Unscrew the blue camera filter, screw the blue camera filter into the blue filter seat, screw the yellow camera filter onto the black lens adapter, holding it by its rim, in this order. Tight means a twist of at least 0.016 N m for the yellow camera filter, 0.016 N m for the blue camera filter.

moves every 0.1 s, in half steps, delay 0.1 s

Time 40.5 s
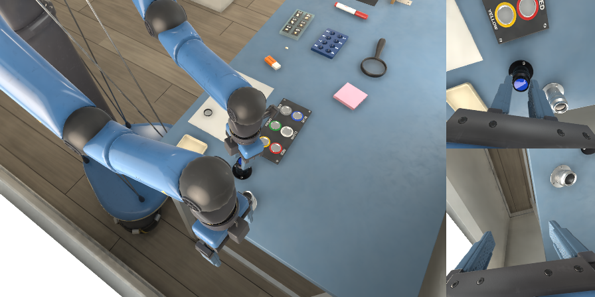C560 R500653283514599491560499580094e430624328 L508677339500600500550500413029e461618404

L500500500500500500496
hold
hold
hold
hold
hold
L500500500500500500497
L500500500500500500497
L500500500500500500497
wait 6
L500500500500454500500
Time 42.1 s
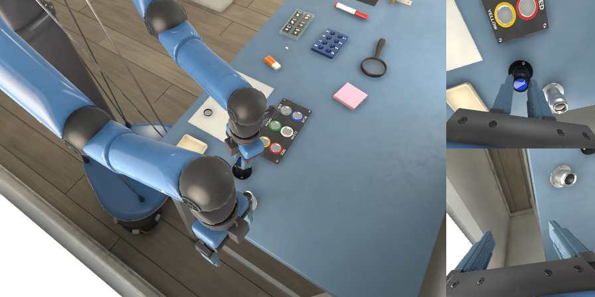C560 R500653283514599491560499580094e430624328 L508677339500600500550500413026e461618404

L500500500500406500500
L500500500500390500500
L500500500500390500500
L500500500501390498500
L500500500501390498500
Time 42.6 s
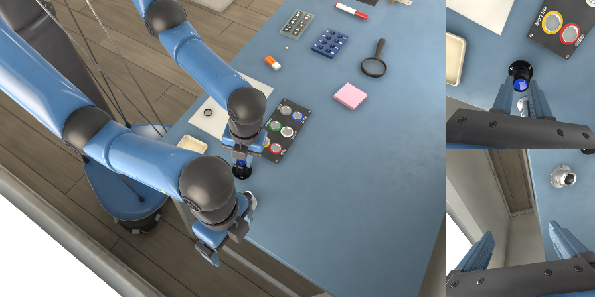C560 R500653283514599491560499580094e430624328 L508677339499600500596500472026e461618404

L500500500500392500500
L500500500498390499500
L500500500498390499500
L500500500500390500500
L500500500500390500500
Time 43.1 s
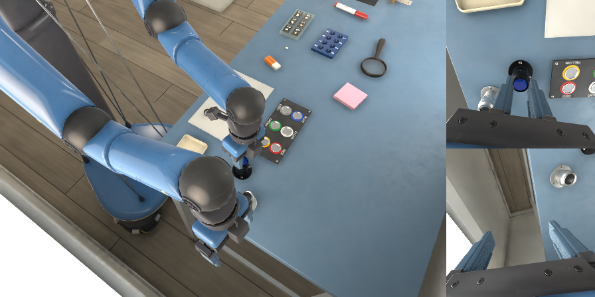C560 R500653283514599491560499580094e430624328 L508677339500600500565500576026e461618404

L500500500500392500500
L500500500500392500500
L500500500500390500500
L502500501500390500500
L502500501500390500500
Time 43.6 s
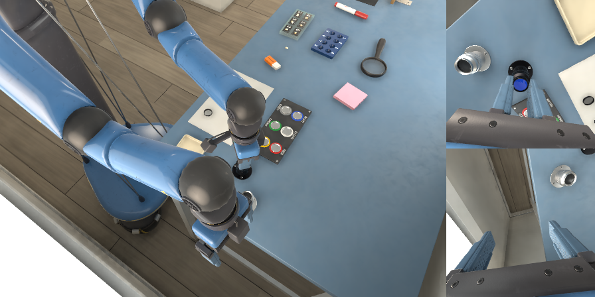C560 R500653283514599491560499580094e430624328 L507677339500600500467500594026e461618404

L502500501500390500500
L502500501500390500500
L500500503500390500500
L499500502500390500500
L499500502501390498500
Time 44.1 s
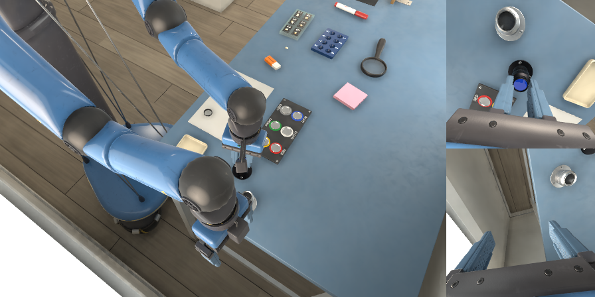C560 R500653283514599491560499580094e430624328 L508677339500600500402500518026e461618404

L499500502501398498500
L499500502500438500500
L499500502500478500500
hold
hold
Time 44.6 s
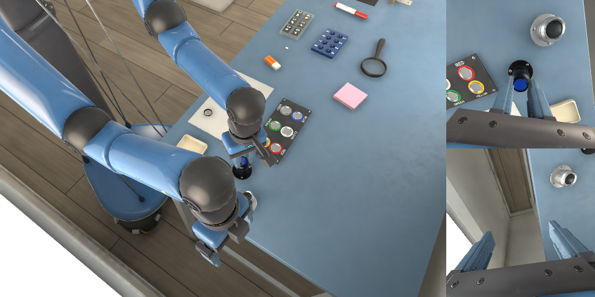C560 R500653283514599491560499580094e430624328 L508677339500600500409500459026e461618404

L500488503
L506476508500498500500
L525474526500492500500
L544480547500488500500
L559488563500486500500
